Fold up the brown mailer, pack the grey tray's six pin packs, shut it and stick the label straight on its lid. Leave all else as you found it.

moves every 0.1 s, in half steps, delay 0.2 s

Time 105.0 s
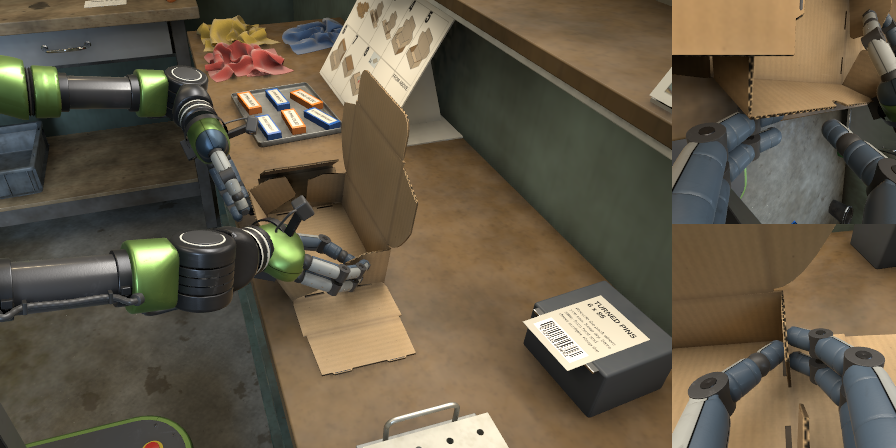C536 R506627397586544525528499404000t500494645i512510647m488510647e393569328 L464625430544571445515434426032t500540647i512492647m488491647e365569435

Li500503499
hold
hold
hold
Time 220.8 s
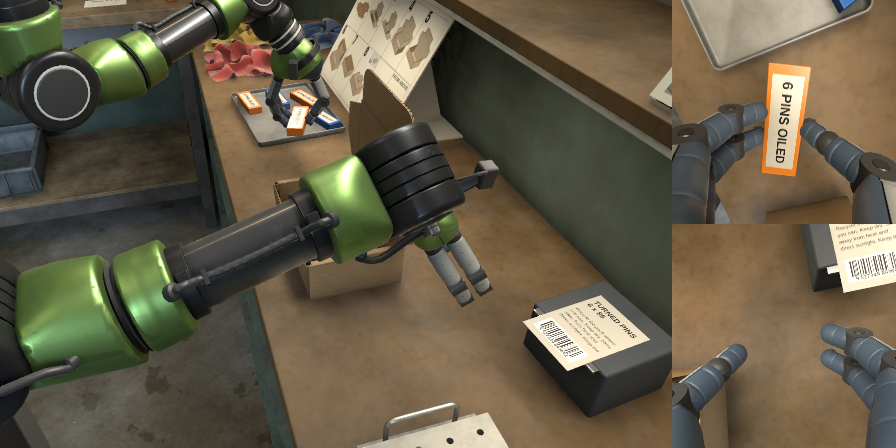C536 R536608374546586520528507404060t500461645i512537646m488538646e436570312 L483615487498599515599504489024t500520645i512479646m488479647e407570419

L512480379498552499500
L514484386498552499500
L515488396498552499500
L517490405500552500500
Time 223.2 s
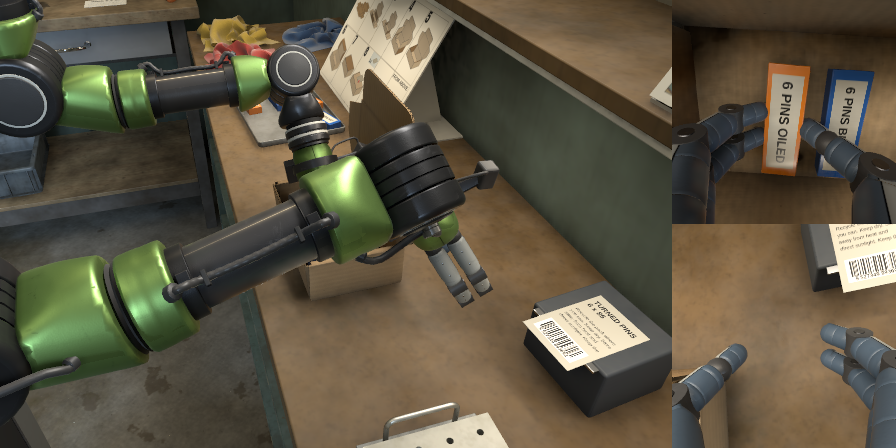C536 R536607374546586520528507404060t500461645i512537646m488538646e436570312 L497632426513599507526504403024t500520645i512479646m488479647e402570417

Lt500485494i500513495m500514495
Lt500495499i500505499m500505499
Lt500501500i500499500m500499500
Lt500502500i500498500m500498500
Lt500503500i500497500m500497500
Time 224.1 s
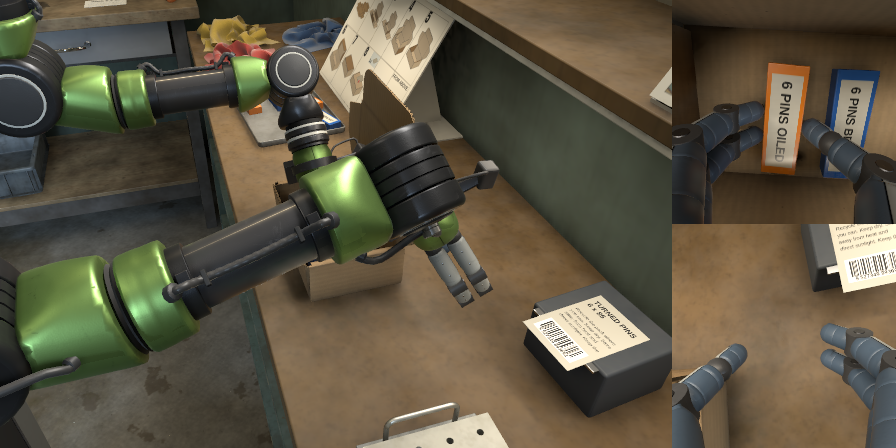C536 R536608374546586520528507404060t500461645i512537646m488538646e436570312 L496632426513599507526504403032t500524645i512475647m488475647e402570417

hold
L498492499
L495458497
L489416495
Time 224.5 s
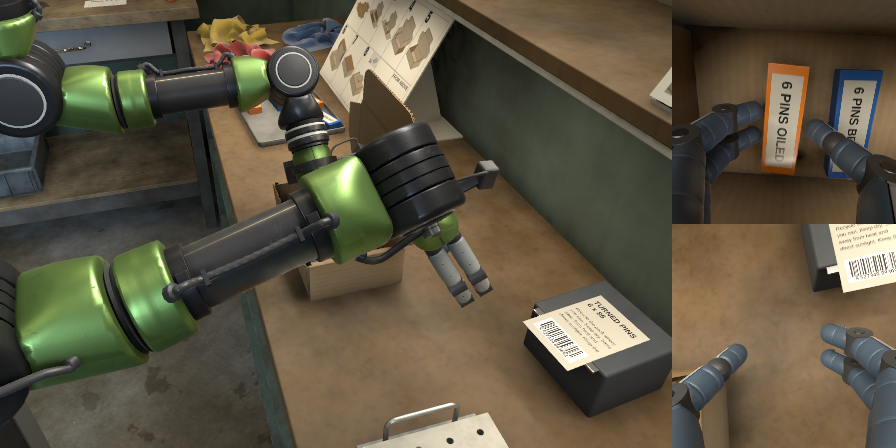C536 R536608374546586520528507404060t500461645i512537646m488538646e436570312 L496632426513599507526504403035t500527645i512474647m488474647e402570417

L484386500500496500500
L477378515500492500500
L471406554500478500500
L467442595500466500500
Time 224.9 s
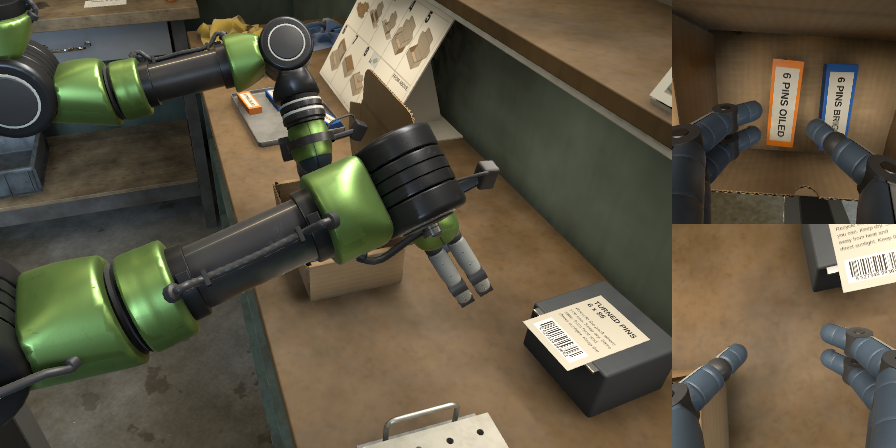C536 R536608374546586520528508404060t500461645i512537646m488538646e436570312 L495620426513599507527504404036t500527645i512474647m488474647e400570417

L462474627499456502500
L462488641502452501500
L461494645502450501500
L463496647502450501500
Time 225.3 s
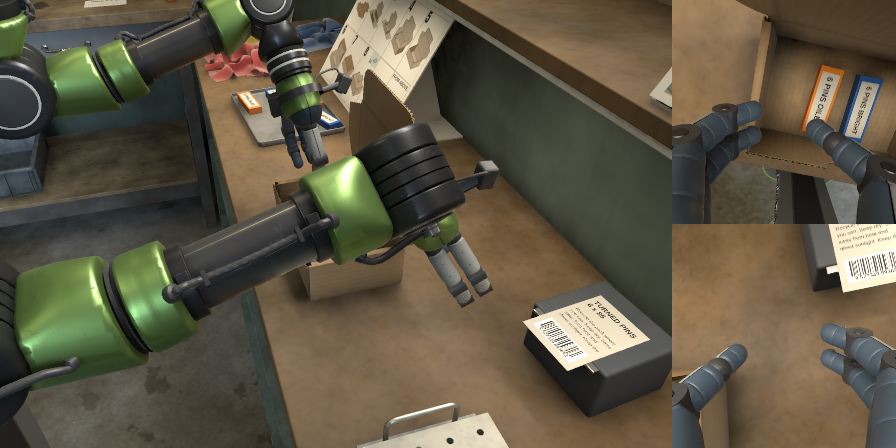C536 R536608374546586520528508404060t500461645i512537646m488538646e436570312 L490611440511599509543503410036t500527645i512474647m488474647e399570415

L463498647502450501500
L465500648502448501500
L468500651502448501500
L470502651502448501500
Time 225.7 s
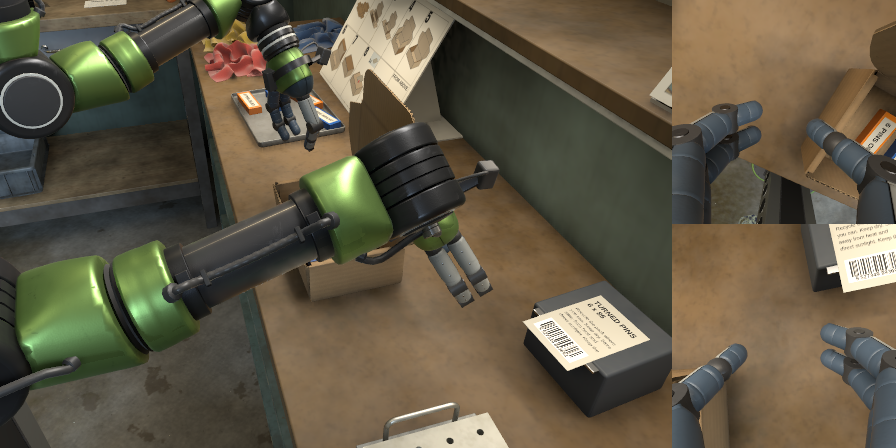C536 R536607374546586520528508404060t500461645i512537646m488538646e436570312 L484610463509599511565503424036t500527645i512474647m488474647e402570415

L472502652502448501500
L472502650502446501500
L472502650502446501500
L472502650502446501500
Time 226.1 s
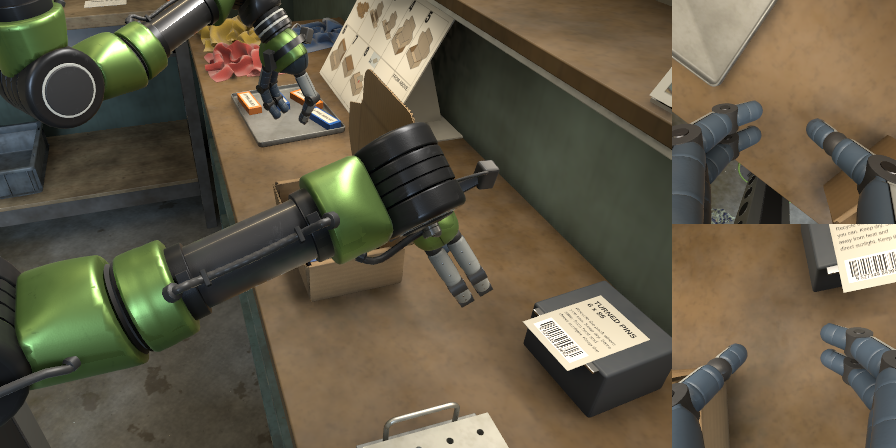C536 R536608374546586520528508404060t500461645i512537646m488538646e436570312 L480610487505599513584503446036t500527645i512474647m488474647e409570421

L472502652502448501500
L472502650502448501500
L472502650502448501500
L473502648502448501500
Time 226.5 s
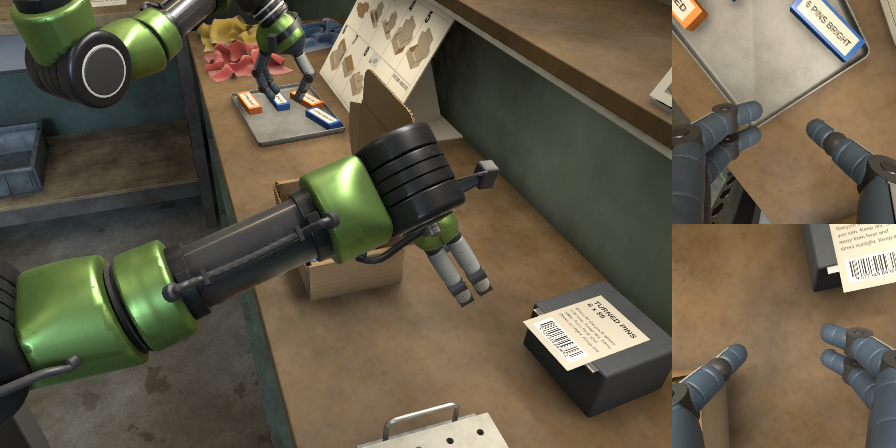C536 R536607374546586520528507404060t500461645i512537646m488538646e436570312 L476611510501599513596503472036t500527645i512474647m488474647e415569432

L473504646502448501500
L476508638504448501500
L479518619504446501500
L481530594502446501500
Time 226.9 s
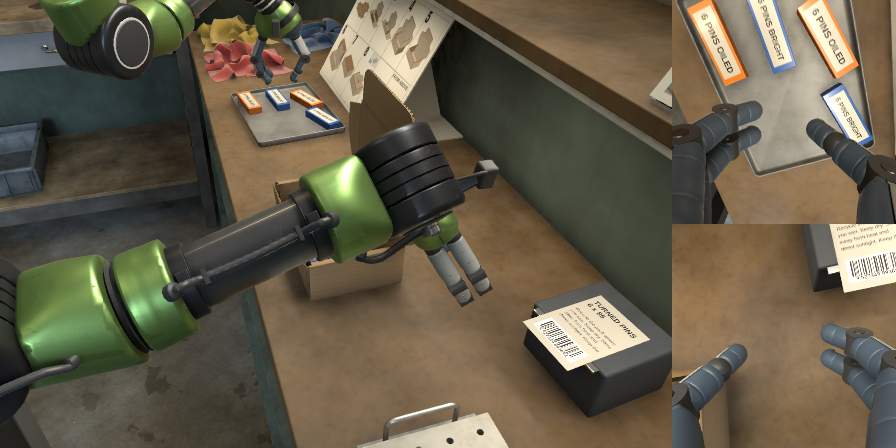C536 R536607374546586520528507404060t500461645i512537646m488538646e436570312 L471612534497599513600503500036t500527645i512474647m488474647e419565446

L484544568502446501500
L487550548502450501500
L493540527502464501500
L496522514
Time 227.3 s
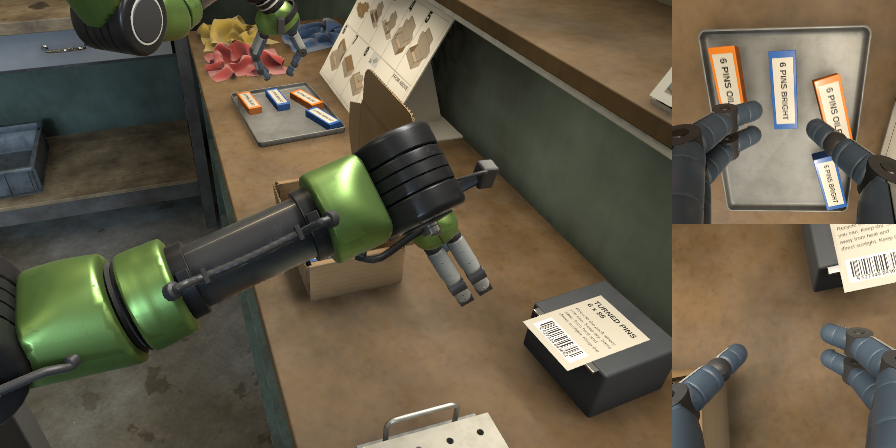C536 R535607374546586520528507404060t500461645i512537646m488538646e436570312 L468617549493599511596504529036t500527645i512474647m488474647e422560457

hold
hold
hold
hold
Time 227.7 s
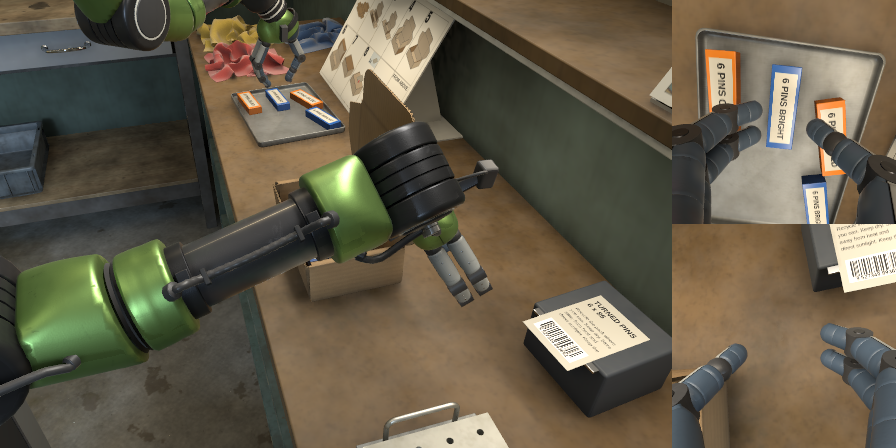C536 R536608374546586520528507404060t500461645i512537646m488538646e436570312 L468621552491599511591504540036t500527645i512474647m488474647e423559459

L499524496502502501500
L499548496
L499562496500504500500
L501556498
L499538498
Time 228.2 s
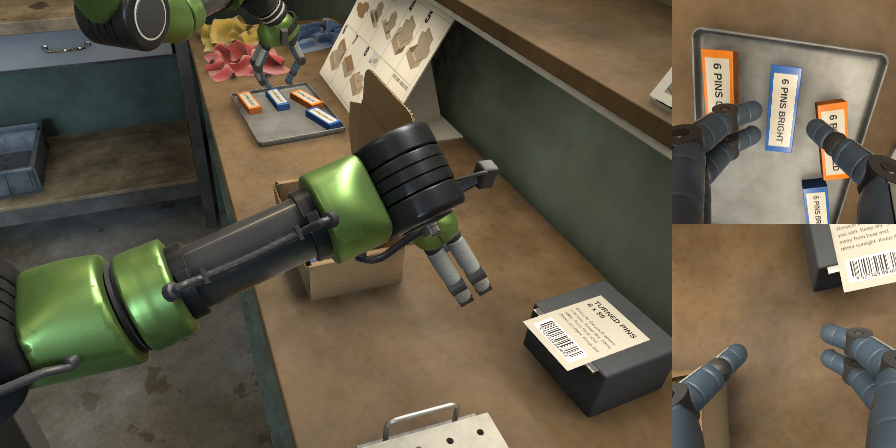C536 R535607374546586520528507404060t500461645i512537646m488538646e436570312 L468624552491599511592504540036t500527645i512474647m488474647e423559459

hold
hold
L499500498
hold
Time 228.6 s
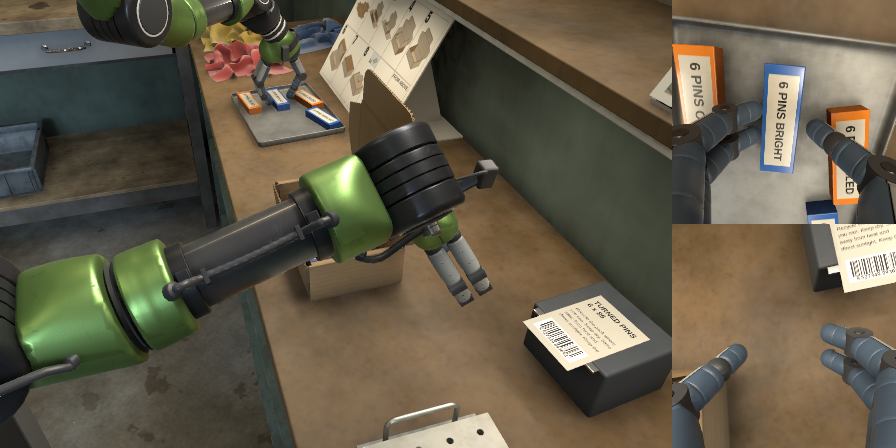C536 R536607374546586520528507404060t500461645i512537646m488538646e436570312 L468632552491599511592504539036t500527645i512474647m488474647e424558460

hold
Lt500496501i500505500m500505500
Lt500495501m500506500
Lt500495500i500506500m500506500
Lt500494500i500506500m500506500
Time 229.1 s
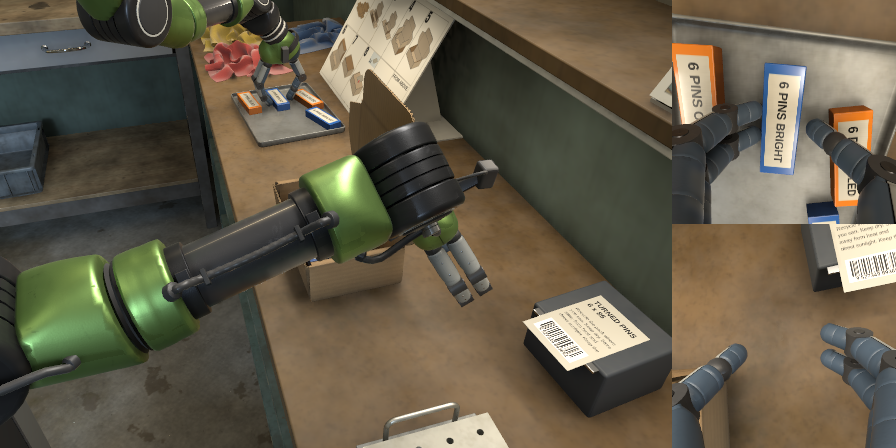C536 R535608374546586520528507404060t500461645i512537646m488538646e436570312 L468632552491599511592504539034t500526646i512475647m488475647e424558460

Lt500494498i500503499m500504499
Lt500487495i500509497m500510496
Lt500479491i500515494m500516494
Lt500478490i500517493m500518493
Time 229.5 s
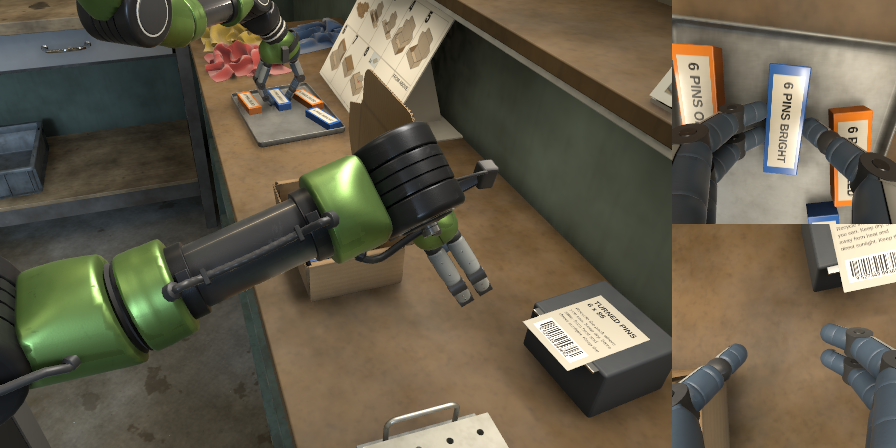C536 R535607374546586520528507404060t500461645i512537646m488538646e436570312 L468632552491599511592504539026t500522646i512479647m488479648e424558460

Lt500479491i500518493
Lm500519493
L499490498
L499458496
L501422490
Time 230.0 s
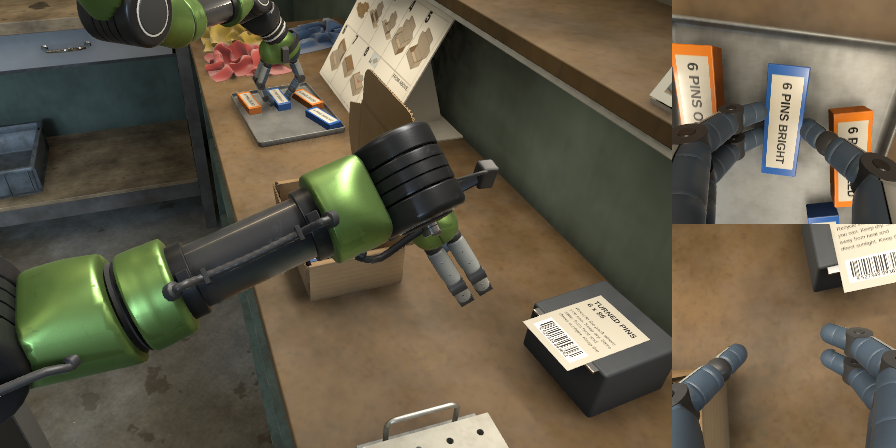C536 R536607374546586520528507404060t500461645i512537646m488538646e436570312 L468632552491599511592504539024t500520645i512479647m488479647e424558460

L509404459500506500500
L516408424500516500500
L521434390500528500500
L524456372500540500500
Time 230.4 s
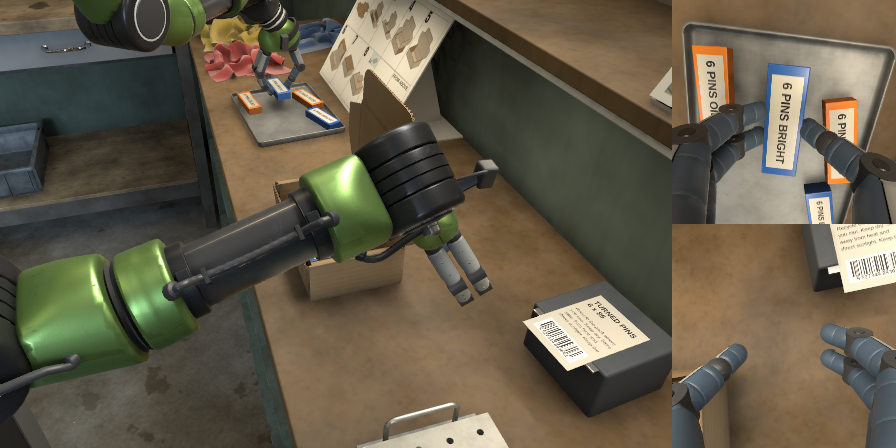C536 R536608374546586520528507404060t500461645i512537646m488538646e436570312 L468623551491599512592503538024t500520645i512479647m488479647e423560458

L524476362500548500500
L523484359500552500500
L523488359498552499500
L523490359498552499500
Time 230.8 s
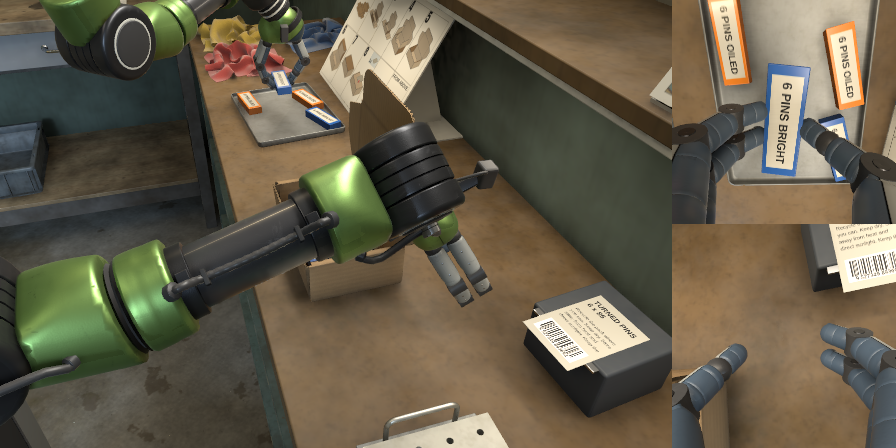C536 R535608374546586520528507404060t500461645i512537646m488538646e436570312 L472615533494599514598503521024t500520645i512479647m488479647e419565444

L523490359498552499500
L525490360498554499500
L525490360498554499500
L525490360498554499500
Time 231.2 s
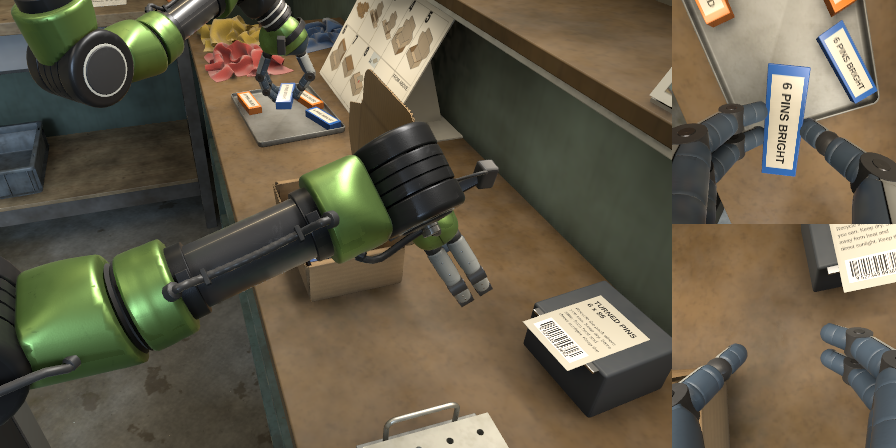C536 R536608374546586520528507404060t500461645i512537646m488538646e436570312 L476613511498599515600503493024t500520645i512479647m488479647e414569431

L523490359500554500500
L523490359500554500500
L523490361498554499500
L524490362498552499500
